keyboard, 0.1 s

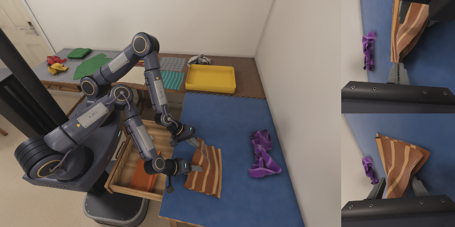R 77 749 335, 76 62 16, -64 75 15, 61. L 95 690 445, 67 73 -14, -71 68 16, 2. Base. Camera 1589, -3 72 69, 100 5 0

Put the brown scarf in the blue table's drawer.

R> s4 k1 e1 x1 L> x1
